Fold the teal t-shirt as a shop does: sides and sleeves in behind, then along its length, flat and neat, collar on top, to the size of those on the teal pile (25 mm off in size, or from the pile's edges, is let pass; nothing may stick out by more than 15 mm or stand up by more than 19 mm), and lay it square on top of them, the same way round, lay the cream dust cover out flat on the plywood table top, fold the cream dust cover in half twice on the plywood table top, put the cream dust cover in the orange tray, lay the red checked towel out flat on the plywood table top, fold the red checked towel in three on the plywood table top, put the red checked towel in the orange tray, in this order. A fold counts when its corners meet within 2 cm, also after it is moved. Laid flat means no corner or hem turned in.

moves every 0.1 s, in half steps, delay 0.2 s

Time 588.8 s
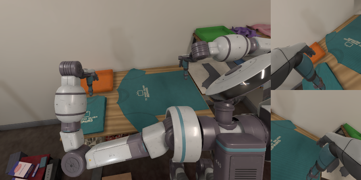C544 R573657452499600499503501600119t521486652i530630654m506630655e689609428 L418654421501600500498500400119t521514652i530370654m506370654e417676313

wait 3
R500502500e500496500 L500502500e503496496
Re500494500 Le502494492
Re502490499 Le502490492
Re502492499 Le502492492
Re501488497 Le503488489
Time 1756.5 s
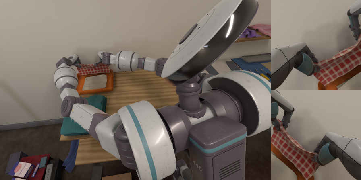C544 R411679529483589542467455583000t522545654i530563655m506562654e538639441 L356679523497589545506545411000t522455654i530437655m505443653e404648373

hold
hold
hold
hold
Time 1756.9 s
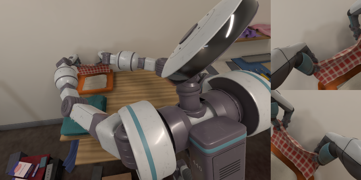C544 R411679529483589542467455583000t522545654i530563655m506562654e538639441 L356679523497589545506545411000t522455654i530437655m505443653e404648373

hold
hold
hold
R502504495 L501502493
R503506489 L502506487
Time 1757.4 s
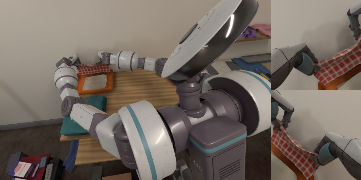C544 R411679529483589542467455583000t522545654i530563655m506562654e538639441 L356679523497589545506545411000t522455654i530437655m505443653e404648373

R504512479499498498500 L502512478499500498500
R505512472497498499500 L501512474
R505518465 L501516465497500499500e476516456
R505520460497500499500 L505518460497500499500
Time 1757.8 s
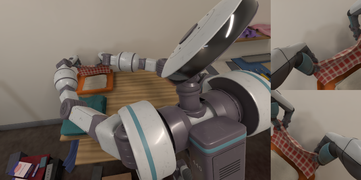C544 R412681525483590541466456583000t522545654i530563655m506562654e540642442 L357681520497589545506545411000t522455654i530437655m505443653e402651368

R504522459 L503518457497500499500
R503520457497500499500e514512501 L503520457497500499500
R505522460496500497500 L504522459497500499500
R505524460495500498500 L505524460495500498500
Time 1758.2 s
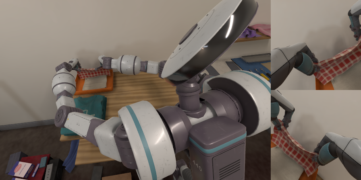C544 R413685517483590540466457583000t522545654i530563655m506562654e544646442 L358685511497590543507543410000t522455654i530437655m505443653e397655358

R504528463494500497500 L504528463495500498500
R503528464 L503526464495500498500
R503526464495500496500 L503530464495500498500
R503532464494500497500 L503528464493502499500
